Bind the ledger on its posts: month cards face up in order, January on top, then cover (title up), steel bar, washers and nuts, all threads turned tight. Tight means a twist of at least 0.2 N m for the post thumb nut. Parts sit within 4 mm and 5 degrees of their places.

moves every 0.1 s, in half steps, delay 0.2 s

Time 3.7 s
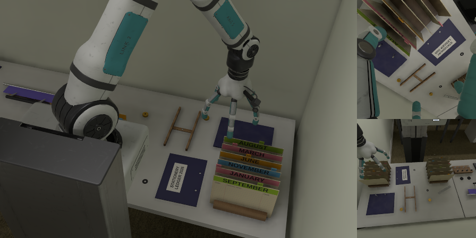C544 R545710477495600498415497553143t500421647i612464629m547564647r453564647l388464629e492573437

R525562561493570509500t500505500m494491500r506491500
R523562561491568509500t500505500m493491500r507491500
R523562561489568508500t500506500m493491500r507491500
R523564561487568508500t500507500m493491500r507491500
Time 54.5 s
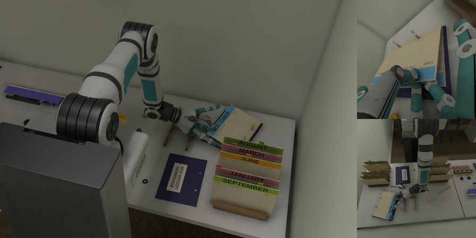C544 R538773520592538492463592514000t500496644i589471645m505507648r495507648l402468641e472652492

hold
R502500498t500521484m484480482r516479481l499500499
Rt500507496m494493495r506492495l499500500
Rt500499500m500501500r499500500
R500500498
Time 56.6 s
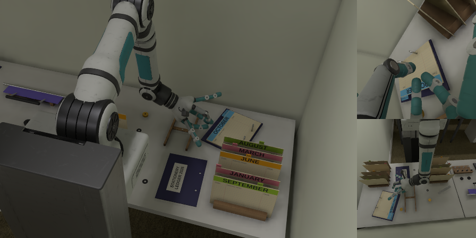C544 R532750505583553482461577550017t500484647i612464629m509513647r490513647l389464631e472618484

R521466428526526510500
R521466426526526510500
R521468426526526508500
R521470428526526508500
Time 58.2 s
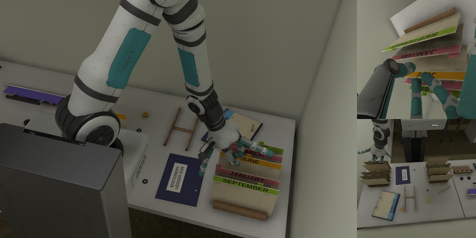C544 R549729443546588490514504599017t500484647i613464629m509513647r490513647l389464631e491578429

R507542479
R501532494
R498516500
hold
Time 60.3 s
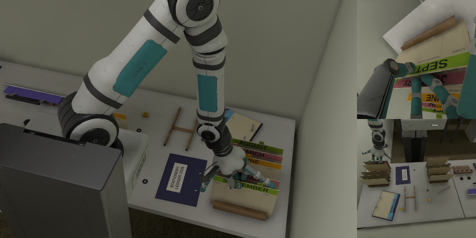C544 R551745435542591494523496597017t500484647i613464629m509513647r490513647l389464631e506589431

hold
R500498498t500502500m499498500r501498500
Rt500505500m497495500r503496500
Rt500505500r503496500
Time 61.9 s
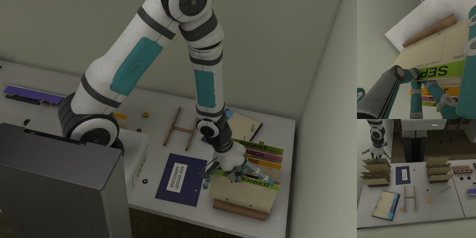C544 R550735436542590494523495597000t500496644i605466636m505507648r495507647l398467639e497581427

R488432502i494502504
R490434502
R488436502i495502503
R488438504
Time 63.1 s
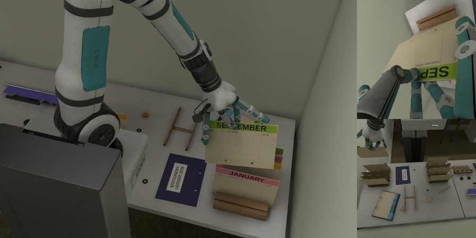C544 R543697454552584483504518598000t500496644i592470644m505507648r495507647l405469643e464566420

R496494569474476488500i497501501r519474474
R496494569474476488500
R496496569472476490500
R496498567472476490500
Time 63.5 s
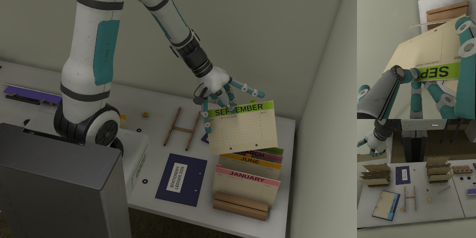C544 R542696470562575476489538592000t500496644i590471644m505507648r495507647l405469643e467570432

R496502567474476490500
R496506567474476490500
R498512565474478490500
R498520565474478488500
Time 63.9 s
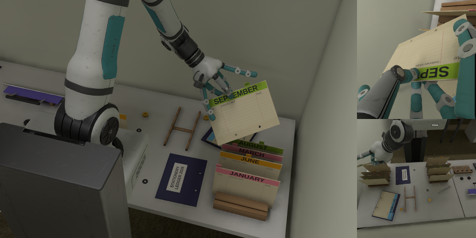C544 R542696486572564474477558578000t500496644i589471645m505507648r495507647l405469643e469576445

R496528567472476488500
R496536567472476490500
R496546565474476490500
R498560565474476490500
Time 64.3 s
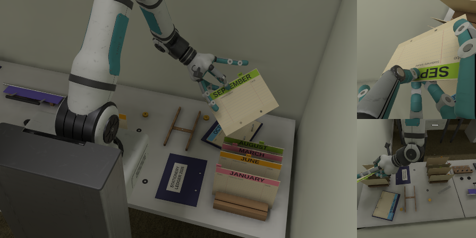C544 R541702501581552474470575559000t500496644i589471645m505507648r495507647l405469643e470586461

R497574563474476490500
R499584557476478489500
R497590549480480491500
R498594543483482493500
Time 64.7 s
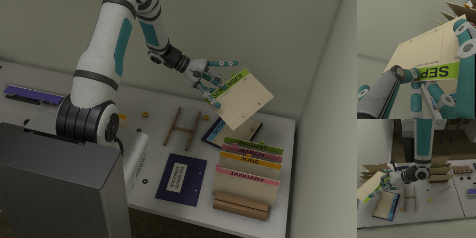C544 R541717516589541480468587538000t500496644i589471645m505507648r495507647l405469643e470604477

R498596541483484495500
R498598541483484495500
R500596540485484494500
R501594536485484494500
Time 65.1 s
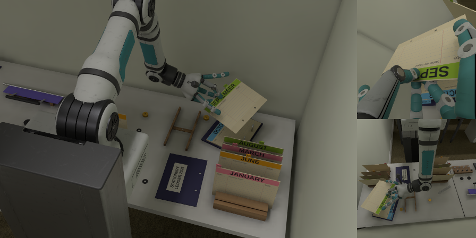C544 R541739526593534485469593521000t500496644i589471645m505507648r495507647l405469643e471627488

R507584521487488496500
R516570502
R521550491500498500500
R517530489500498500500
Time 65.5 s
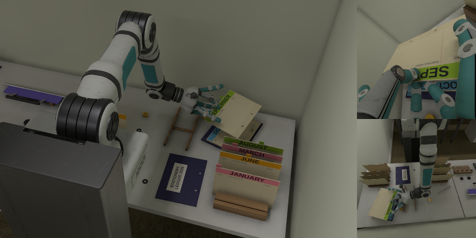C544 R542757531595530490471595510000t500496644i589471645m505507648r495507647l405469643e471648492

R509516493
hold
hold
Rt500527477m478473474
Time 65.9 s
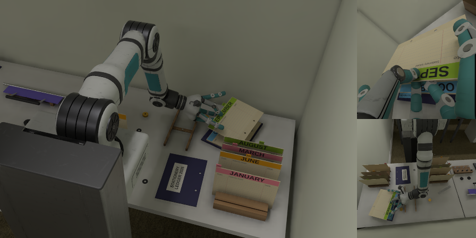C544 R544762530595530490471595510000t500496644i589471645m505507648r495507647l405469643e473653492

R502498498
hold
hold
R502498498
hold
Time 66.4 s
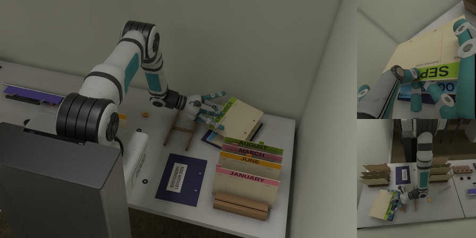C544 R545762530595530490471595510000t500496644i589471645m505506649r494507647l405469643e473652492

hold
R502498498
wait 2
R500500500499500504500
R500504502497500509500
R502510500
R502516498
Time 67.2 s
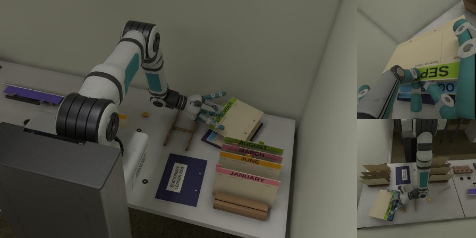C544 R545763530594532490469595509000t500496644i589471645m505507649r494507647l405469643e473652491

R500518498
R500518498
R502522498
R502526498
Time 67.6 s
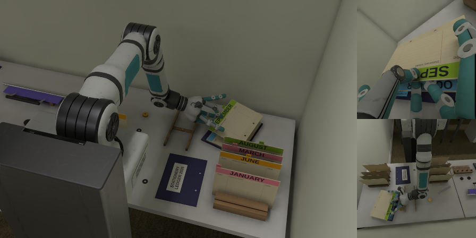C544 R545767530594533490468594508000t500496644i589471645m505507649r494507647l405469643e473656491

R501524496503500504500
R501518496505498507500
R504508497505498507500
R504500497503500506500
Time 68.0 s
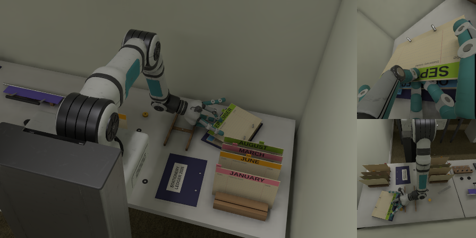C544 R545772530593535490466594509000t500496644i589471645m505507649r494507647l405469643e474659491

R502498498503500504500
hold
hold
hold
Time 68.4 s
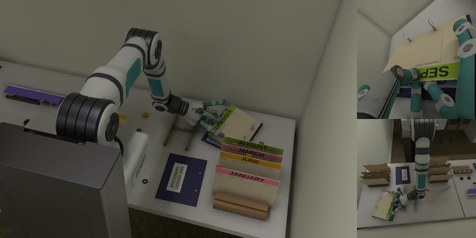C544 R545773530592539492462592511000t500496644i589471645m505506649r494507647l405469643e475658491

Rt500515490m488485489r511486489l498499499
R502500498t500499500m500499500r500499500l499500500
Rm500501499r499500500
Rm500500499r500500499
R500500498t500500499m500500498r500500499
R498500500t500499500i502499499m500500499r500500499l498499499
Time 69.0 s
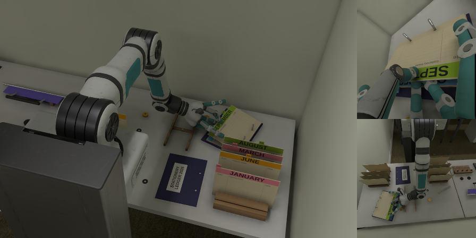C544 R545773530592538492463592511003t500494645i589471645m507509649r493509648l406470644e475658491

R494498503t500494500i506498497m502504498r498503499l495498497
R489496506t500489501i512496493m503505498r497504499l490497493
R476494512i513496492r498504499l487496490
R467488519t500496502i513496491m502502500
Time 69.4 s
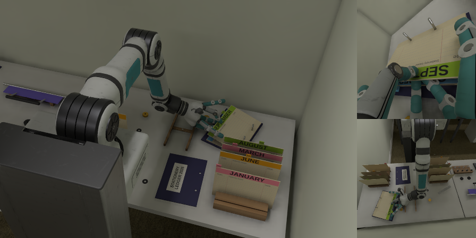C544 R544773531592538492463592511010t500488645i595470642m508511647r492511647l402468641e474658491

R459460522502502502500t500500501i510497493l493497494
R457436521504506501500i507497494
R474434500513514504500i505498496
R494448477522520509500i505498496l496499497
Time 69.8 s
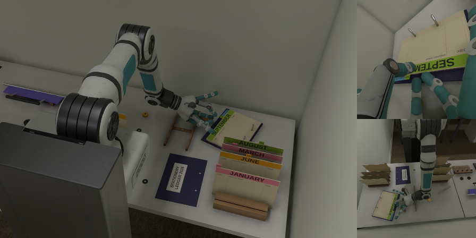C544 R535765536592539491462592514017t500484647i608465633m510513647r491513647l395466636e468652493

R511460464526524510500i503499498
R516470459526524508500i502499499
R516474457524524509500l496499496
R516474457524526511500l496499496
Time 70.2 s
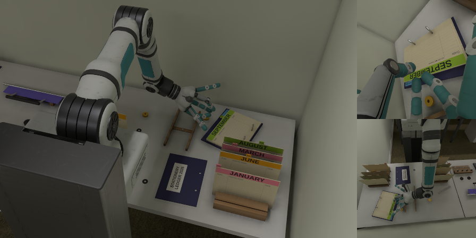C544 R536756530587547484461585536017t500484647i613463629m510513647r490513647l392465634e470638491

R516472459526526510500i501500499
R516472459526524508500
R516472459526524508500
R516472459526524510500
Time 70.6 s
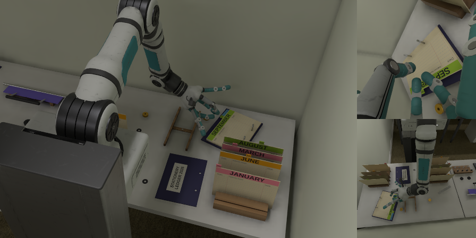C544 R538751521580557479464573558017t500484647i611464631m510513647r490513647l392465634e474626487

R516474457526524510500
R516474457524524511500
R516472459524524509500
R516472459526524508500
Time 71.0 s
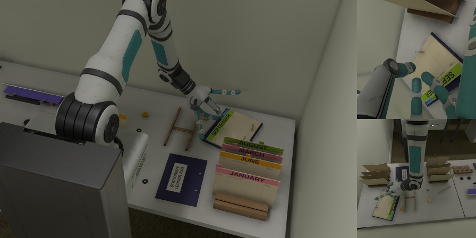C544 R542746512571567477472557577017t500484647i611464631m510513647r490513647l392465634e479615480

R516474457526524510500
R516474457526524510500
R514472457526524508500
R514472457526524508500
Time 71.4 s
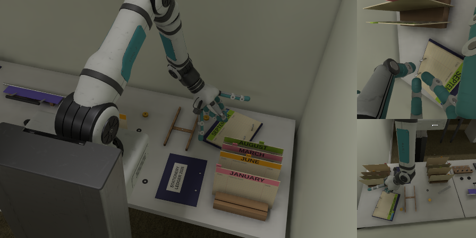C544 R545740503562576479484539591017t500484647i611464631m510513647r490513647l392465634e483604472

R516472457524524511500
R516474457524524511500
R516474459526524508500
R516474457526524508500
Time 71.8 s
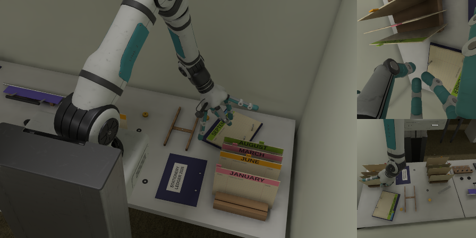C544 R548735494553583483500520598017t500484647i611464631m510513647r490513647l392465634e486594462

R514474457526524510500
R514480457524524511500
R511508466519518507500
R509534476515512504500
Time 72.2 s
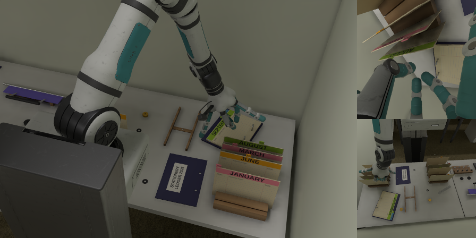C544 R551730485544589491517501599017t500484647i611464631m510513647r490513647l392465634e488587451

R504540487507506503500
R499530496
R498514498
hold
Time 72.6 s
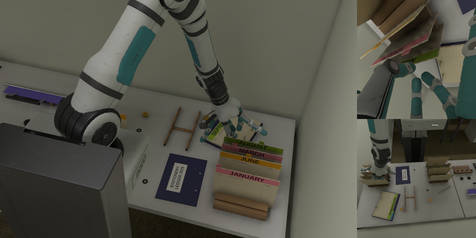C544 R552738483542591495523495597017t500484647i611464631m510513647r490513647l392465634e493590452

hold
hold
hold
hold
hold
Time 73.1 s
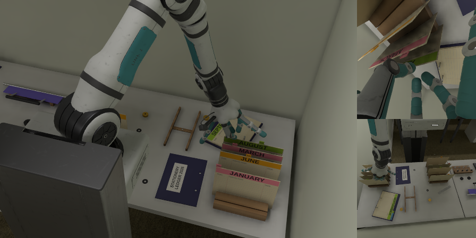C544 R552738482542591495523495597017t500484647i611464631m510513647r490513647l392465634e493591452

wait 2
R498508498
R498518498
R500528498
R500534498
R500528500
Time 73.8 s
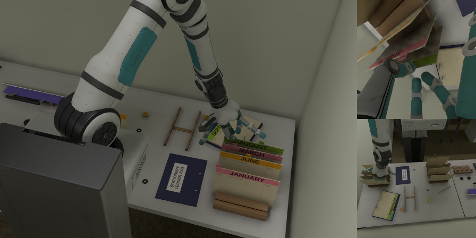C544 R551741482542591495523495597017t500484647i611464631m510513647r490513647l392465634e495593454

R500516500
R498506498
R497502496
hold
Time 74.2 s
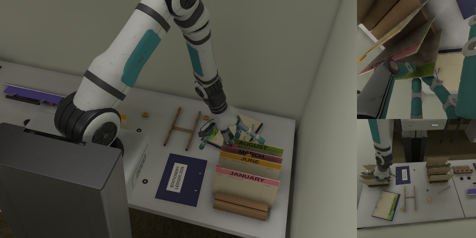C544 R552746483542591494523495597017t500484647i611464631m510513647r490513647l392465634e497597456

Rt500502500m498498500r501499500l495498495
Rt500505500m496495500r503496500
Rt500505500
Rt500505500m496495499r503496500
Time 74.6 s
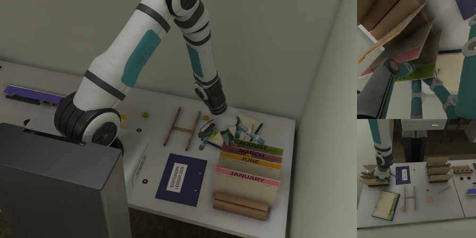C544 R551747483542591495523495597015t500485647i611464631m509512647r491513647l392465634e497597456

Rt500505500m495494501r503495500
Rt500505500m495494502r504495500
Rt500505500r505494502
Rt500506496i501500499m494492494r507492498
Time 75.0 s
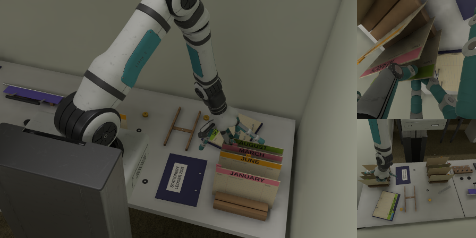C544 R551747483542591495523495597004t500491647i611464631m506508649r493509648l391465633e497597456

R500496498t500518486i499500501m486482484r512485485l498500499
R500488498t500529475i496501504m480474474r518477473l501500501
R500472498t500531472i494502505m478473472r519476471l505501504
R496446499t500530475i493502506m479472475r520476474l507502505
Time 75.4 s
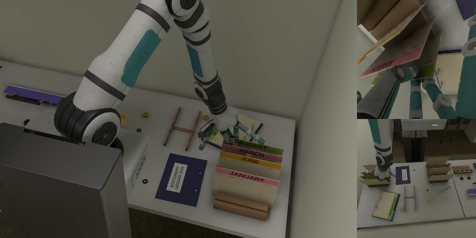C544 R551746483542591495523495597000t500493646i610464632m505505649r494506649l391465633e496596455

R492422501i494502505r519476475l507502505
R486406502i494502505l506502504
R482400503t500528476m479471473l506502504
R481398505l506502504
